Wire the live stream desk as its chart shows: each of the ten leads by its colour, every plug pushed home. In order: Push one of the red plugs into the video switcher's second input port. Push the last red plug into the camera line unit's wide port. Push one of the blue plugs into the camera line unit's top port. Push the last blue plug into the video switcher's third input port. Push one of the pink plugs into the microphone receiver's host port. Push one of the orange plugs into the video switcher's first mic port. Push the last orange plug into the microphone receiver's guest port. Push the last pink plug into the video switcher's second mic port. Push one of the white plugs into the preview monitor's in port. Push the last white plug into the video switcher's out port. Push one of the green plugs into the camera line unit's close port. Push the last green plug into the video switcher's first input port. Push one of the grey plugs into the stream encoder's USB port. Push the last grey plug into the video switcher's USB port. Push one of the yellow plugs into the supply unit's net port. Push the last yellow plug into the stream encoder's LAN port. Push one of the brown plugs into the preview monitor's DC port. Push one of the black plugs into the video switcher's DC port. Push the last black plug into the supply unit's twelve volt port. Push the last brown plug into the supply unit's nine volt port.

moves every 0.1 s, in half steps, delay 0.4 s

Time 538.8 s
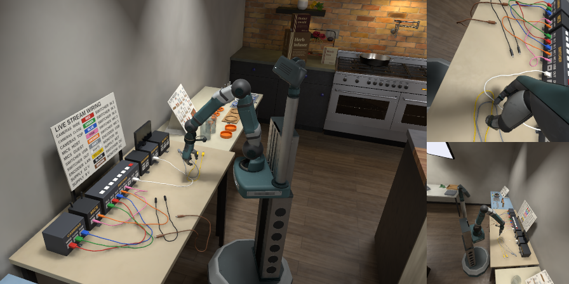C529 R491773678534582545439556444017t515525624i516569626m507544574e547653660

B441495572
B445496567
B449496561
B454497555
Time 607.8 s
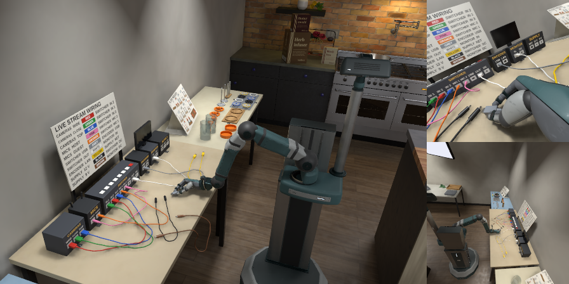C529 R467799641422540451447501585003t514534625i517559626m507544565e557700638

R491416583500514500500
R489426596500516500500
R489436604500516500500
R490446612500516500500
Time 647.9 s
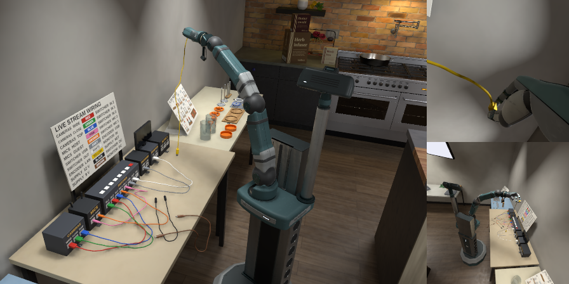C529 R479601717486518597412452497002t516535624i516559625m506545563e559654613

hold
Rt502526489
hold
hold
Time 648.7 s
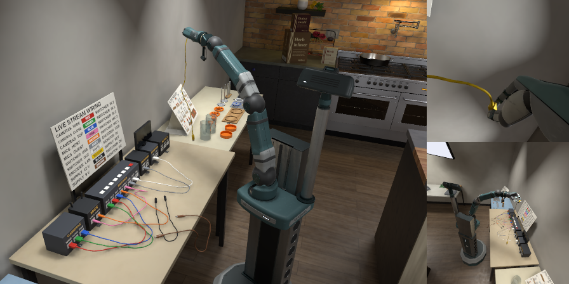C529 R479601717486518597412452497002t516535624i516559625m506545563e559654613

hold
hold
hold
hold
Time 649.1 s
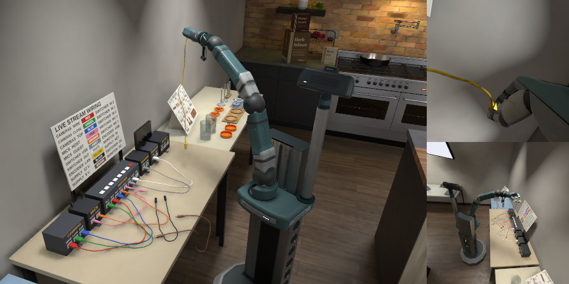C529 R479601717486518597412452497002t516535624i516559625m506545563e559654613

hold
hold
hold
hold
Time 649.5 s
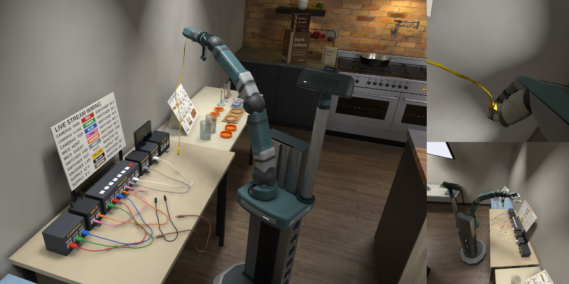C529 R479601717486518597412452497002t516535624i516559625m506545563e559654613

hold
B496500503
B490500507
B483500513
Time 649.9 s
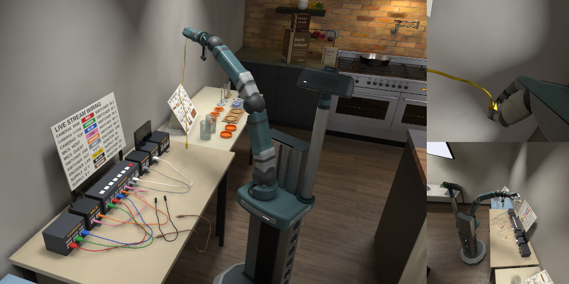C529 R479601717486518597412452497002t516535624i516559625m506545563e559654613

B477500518
B470499523
B464499527
R502500502 B458499530
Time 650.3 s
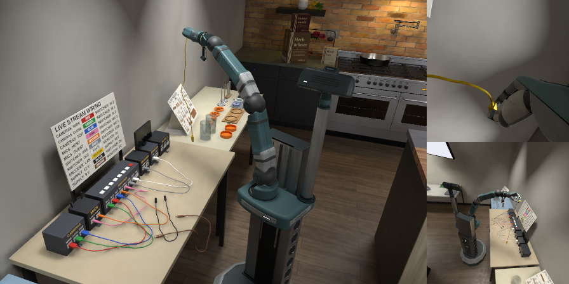C529 R479601716485518597412452496002t516535624i516559625m506545563e560654614

B453499534
R500500500 B447498540
B443498543
B439497545
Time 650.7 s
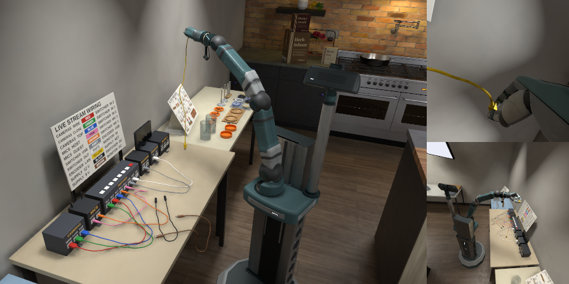C529 R480600718479518596413452490002t516535624i516559625m506545563e568654622

R500500502 B436497547
B433497548
B430497550
B429496553
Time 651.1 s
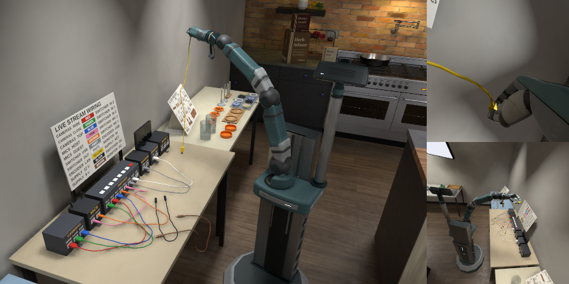C529 R483601722468518593414452480002t516535624i516559625m506545563e581654636

B427496554
R498500498 B426496553
R498500500500500500500 B427496552
B428496552
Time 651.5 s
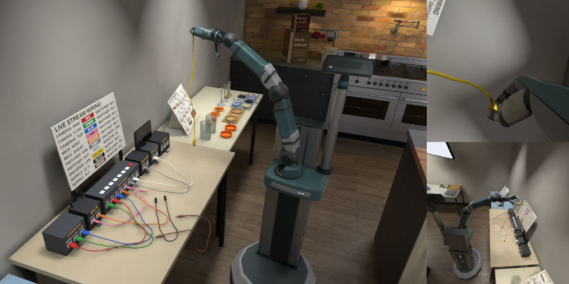C529 R486600727455518587418452468002t516535624i516559625m506545563e595654657

B429496551
B431497550
B434497547
B437497547
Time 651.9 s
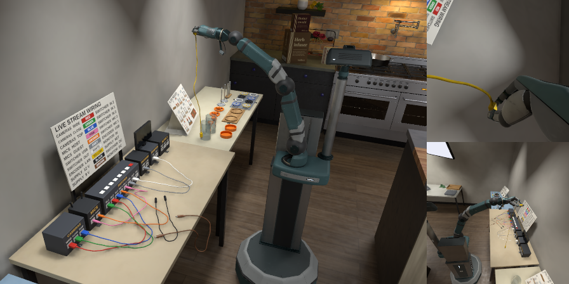C529 R487600733441518578425452454002t516535624i516559625m506545563e607654681

B441497544
B445497540
R500500500t502526489 B450498536
B455498531
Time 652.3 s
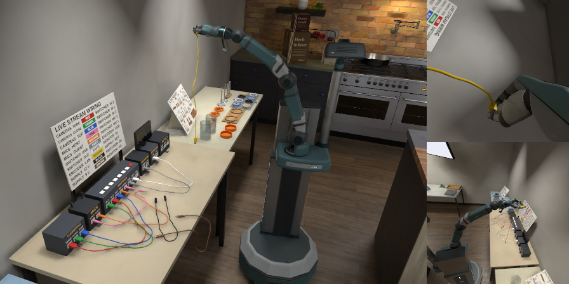C529 R488600739429518568433452443002t516535624i516559625m506545563e614654707

B460498528
B466499524
B473499518
B479499514
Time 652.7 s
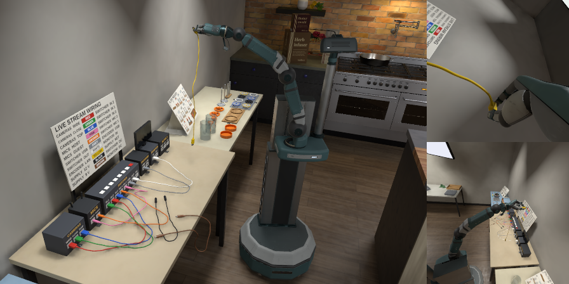C529 R487600744421518559440452435002t516535624i516559625m506545563e617654727

R500500498 B486499510
B493499505
hold
hold
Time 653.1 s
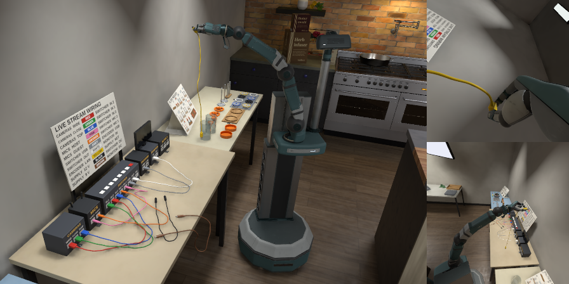C529 R487600748417518553445452431002t516535624i516559625m506545563e618654741

hold
hold
hold
hold
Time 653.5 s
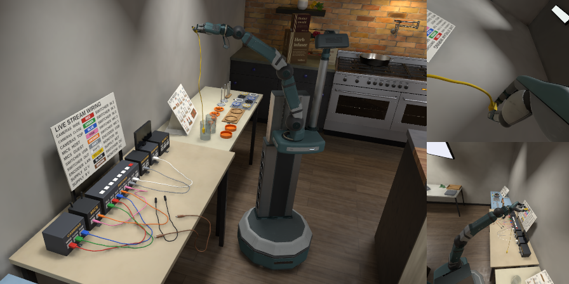C529 R487601749416518552446452430002t515535624i516559625m506545563e617654744

hold
hold
B500500500
hold
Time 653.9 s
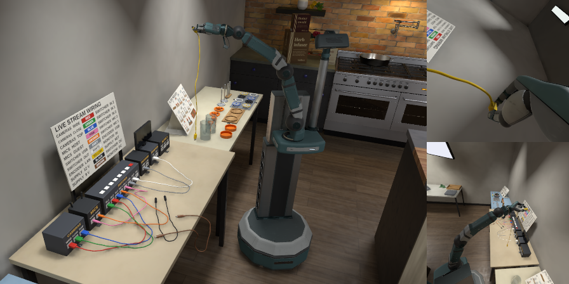C529 R487601748416518552447452430002t515535624i516559625m506545563e617654744

hold
hold
hold
hold
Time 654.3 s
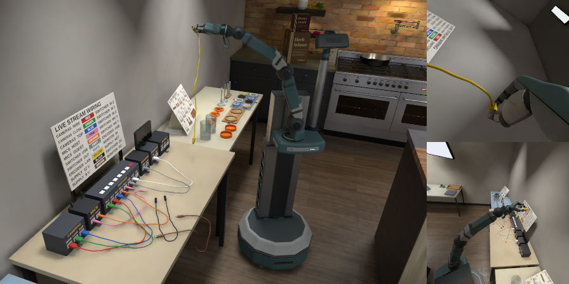C529 R487601748416518551447452430002t515535624i516559625m506545563e617654744

hold
hold
hold
hold
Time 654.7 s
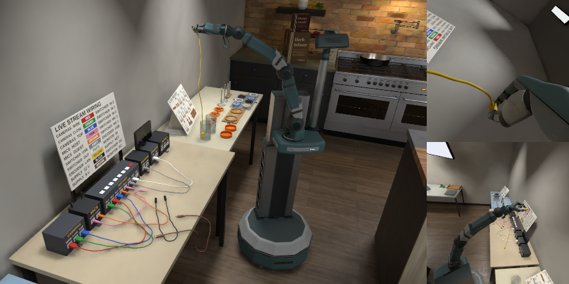C529 R487601748416518551447452430002t515535624i516559625m506545563e617654744

hold
hold
hold
hold
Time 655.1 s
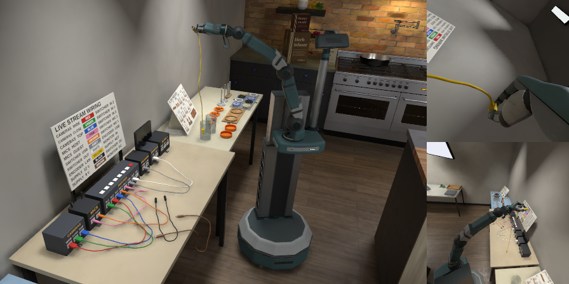C529 R487601748416518551447452430002t515535624i516559625m506545563e617654744

hold
hold
hold
hold
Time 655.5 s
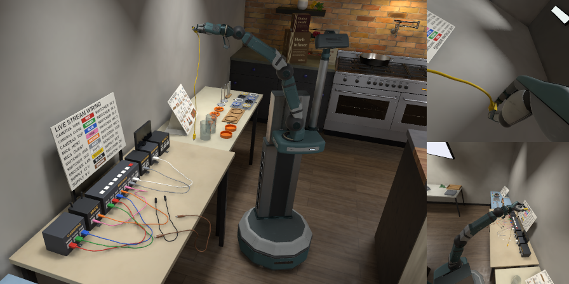C529 R487601748416518551447452430002t515535624i516559625m506545563e617654744

hold
hold
hold
hold
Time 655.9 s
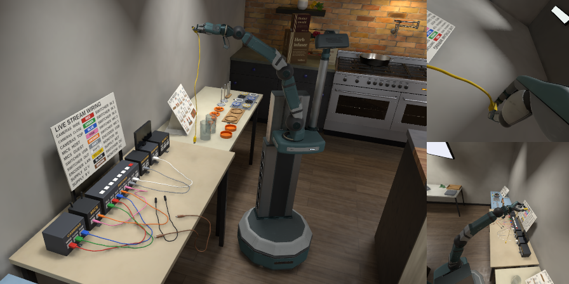C529 R487601748416518551447452430002t515535624i516559625m506545563e617654744

hold
hold
hold
hold
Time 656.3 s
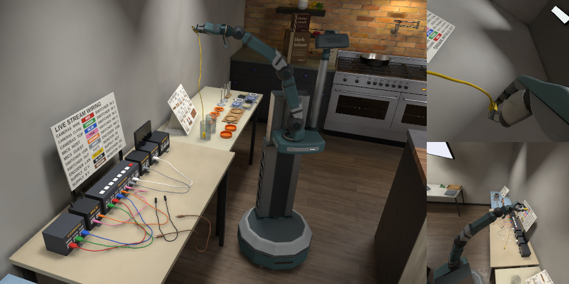C529 R487601748416518551447452430002t515535624i516559625m506545563e617654744

hold
hold
hold
hold
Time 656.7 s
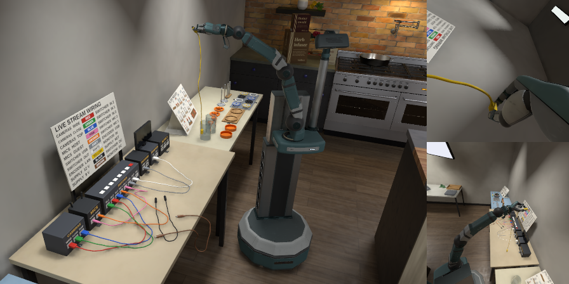C529 R487601748416518551447452430002t515535624i516559625m506545563e617654744

hold
hold
hold
hold
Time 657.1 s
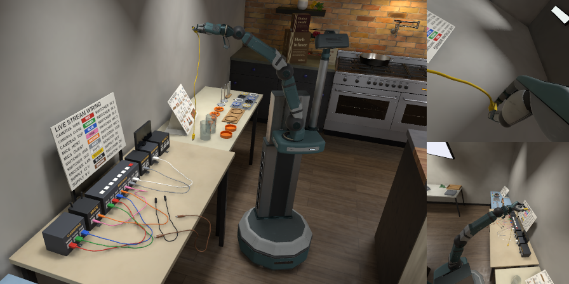C529 R487601748416518551447452430002t515535624i516559625m506545563e617654744

Rt505526489
hold
hold
hold
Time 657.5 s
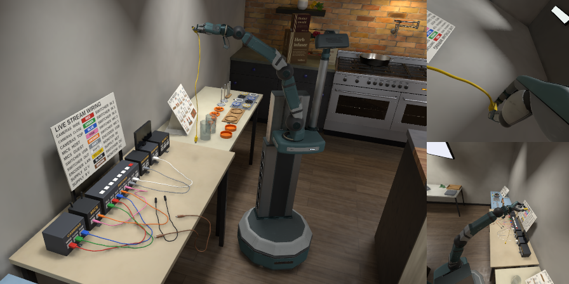C529 R487601748416518551447452430002t515535624i516559625m506545563e617654744

hold
hold
hold
hold
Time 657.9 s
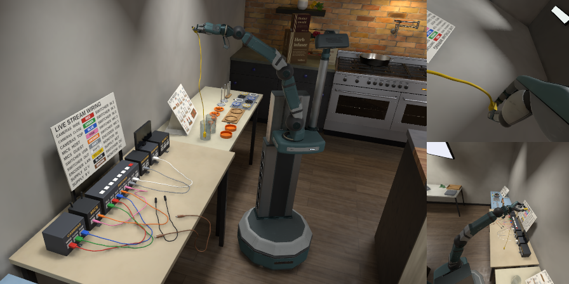C529 R487601748416518551447452430002t516535624i516559625m506545563e617654744

hold
hold
hold
hold
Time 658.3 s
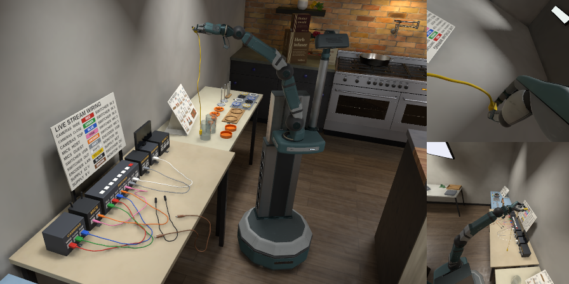C529 R487601748416518551447452430002t516535624i516559625m506545563e617654744

hold
hold
hold
hold
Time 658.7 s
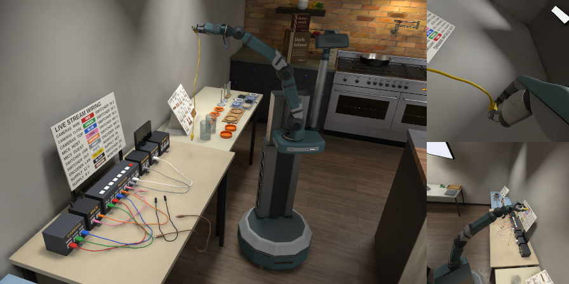C529 R487601748416518551447452430002t516535624i516559625m506545563e617654744

hold
hold
hold
hold
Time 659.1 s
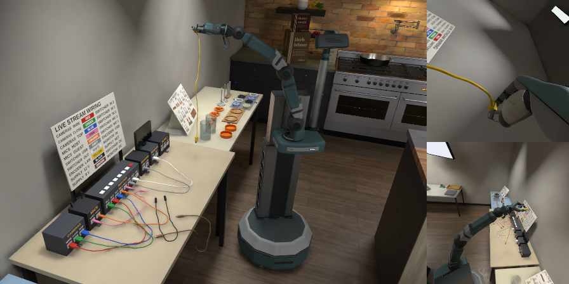C529 R487601748416518551447452430002t516535624i516559625m506545563e617654744

hold
hold
hold
hold
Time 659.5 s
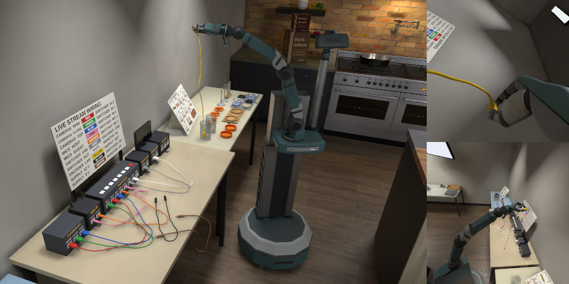C529 R487601748416518551447452430002t516535624i516559625m506545563e617654744

hold
hold
hold
hold
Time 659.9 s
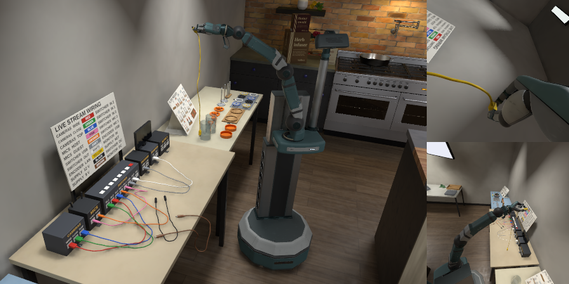C529 R487601748416518551447452430002t516535624i516559625m506545563e617654744

hold
hold
hold
hold
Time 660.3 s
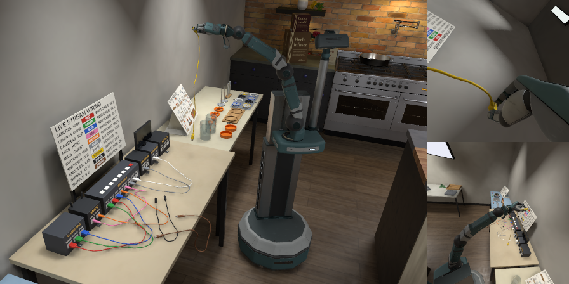C529 R487601748416518551447452430002t516535624i516559625m506545563e617654744

hold
hold
hold
hold
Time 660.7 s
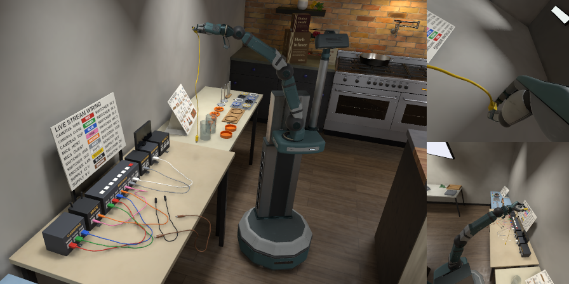C529 R487601748416518551447452430002t516535624i516559625m506545563e617654744

hold
hold
hold
Rt502526489
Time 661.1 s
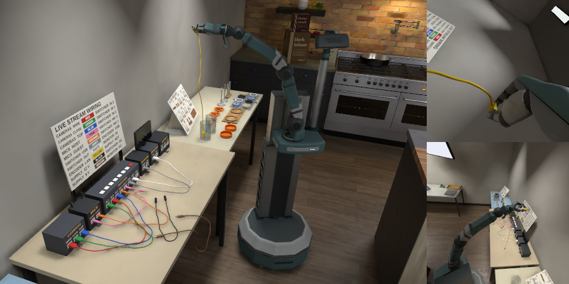C529 R487601748416518551447452430002t516535624i516559625m506545563e617654744

hold
hold
hold
hold
